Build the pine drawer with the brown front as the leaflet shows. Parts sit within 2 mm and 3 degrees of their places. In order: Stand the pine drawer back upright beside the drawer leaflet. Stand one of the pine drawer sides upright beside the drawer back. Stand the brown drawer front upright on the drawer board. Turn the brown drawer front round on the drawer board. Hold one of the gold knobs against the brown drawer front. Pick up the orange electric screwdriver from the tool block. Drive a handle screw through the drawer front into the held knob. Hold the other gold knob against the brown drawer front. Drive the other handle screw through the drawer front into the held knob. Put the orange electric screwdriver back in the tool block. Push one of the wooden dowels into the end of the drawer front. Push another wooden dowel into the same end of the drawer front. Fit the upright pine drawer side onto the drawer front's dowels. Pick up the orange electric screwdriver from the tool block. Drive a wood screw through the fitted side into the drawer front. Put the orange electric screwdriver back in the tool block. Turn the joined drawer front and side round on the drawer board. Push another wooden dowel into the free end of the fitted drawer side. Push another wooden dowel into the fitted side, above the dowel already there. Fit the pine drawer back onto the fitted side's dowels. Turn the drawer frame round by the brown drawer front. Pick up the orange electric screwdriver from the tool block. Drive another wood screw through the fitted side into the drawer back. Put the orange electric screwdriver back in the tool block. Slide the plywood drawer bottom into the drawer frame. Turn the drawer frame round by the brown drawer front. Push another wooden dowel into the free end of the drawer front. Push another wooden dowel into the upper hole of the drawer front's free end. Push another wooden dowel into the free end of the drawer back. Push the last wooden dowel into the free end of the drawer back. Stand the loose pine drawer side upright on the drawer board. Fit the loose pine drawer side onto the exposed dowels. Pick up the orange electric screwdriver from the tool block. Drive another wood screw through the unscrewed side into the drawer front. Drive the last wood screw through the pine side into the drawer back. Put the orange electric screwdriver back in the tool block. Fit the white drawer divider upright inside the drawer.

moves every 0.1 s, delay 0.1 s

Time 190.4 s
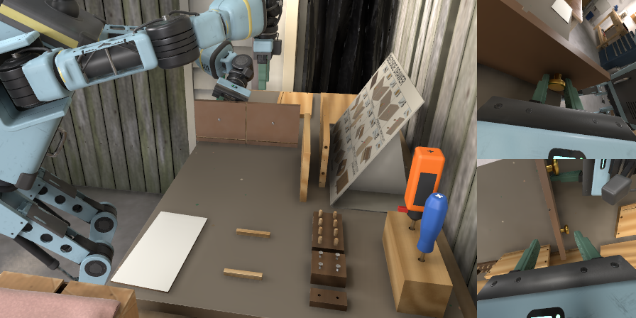C527 R519588526500600501517499599068e466546471 L486617536467549420409462514029e438575616

L503500498
B499501500
hold
hold
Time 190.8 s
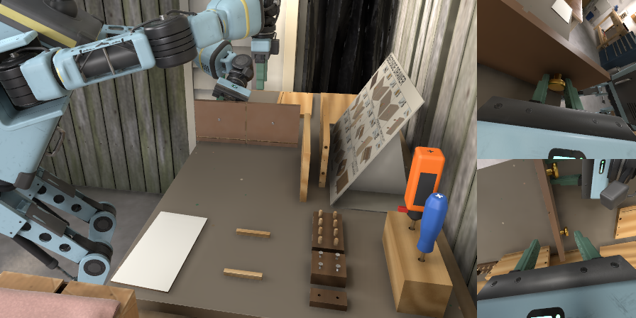C527 R518588526500600501517499599068e465546472 L487617536467549420409462514029e438575615

R498515499500500500474
R497527497 L500500500500500499500
R498522497499500500500
hold
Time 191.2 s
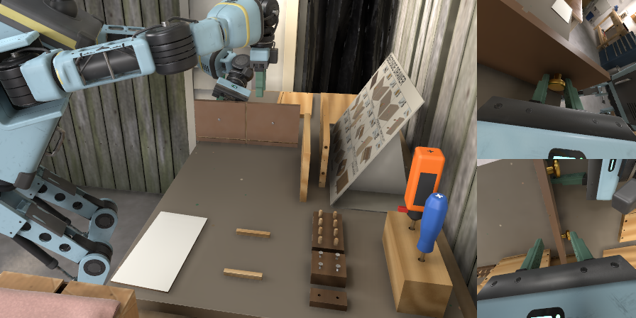C527 R517595525500600500517500599045e465549470 L487617536467549420409462514029e438575615

hold
hold
hold
hold
R499510501501500500500 L500500500500500500500
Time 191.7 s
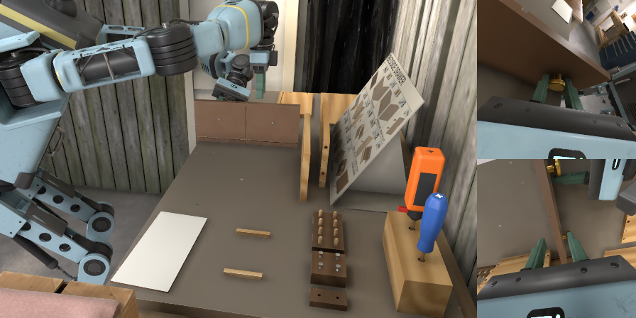C527 R517596525500600500517500599042e466550469 L487617536467549420408462514029e438575615

R499519502502500500500
R500526501
R500527500
R500529500e501512496
